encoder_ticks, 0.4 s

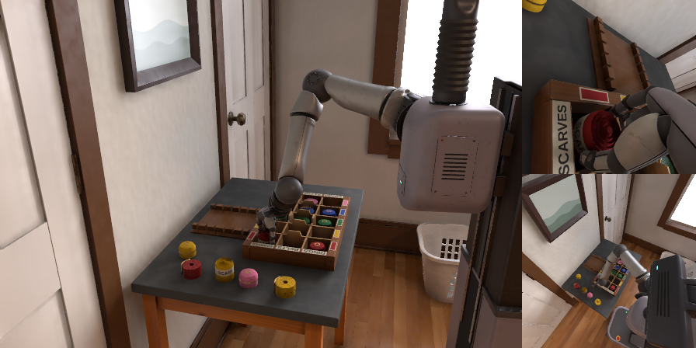R joints 107 34 27 114 50 65 -30, 442 -218 50, 0 0 -100, 61 -80 0, 28, tips 12 12 104, 13 68 105, 5 38 53, -8 36 47. Torso joints 766. Base. Camera 281 902 679, 14 -92 -36, -99 -15 -2
3269,2436,2355,3347,2616,2785,1704,28,12,12,104,13,68,105,5,38,53,-8,36,47,766,0,0,2048

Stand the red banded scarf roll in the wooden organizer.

3301,2447,2352,3368,2631,2791,1688,36,13,6,104,12,73,106,5,37,54,-8,35,48,766,0,0,2048
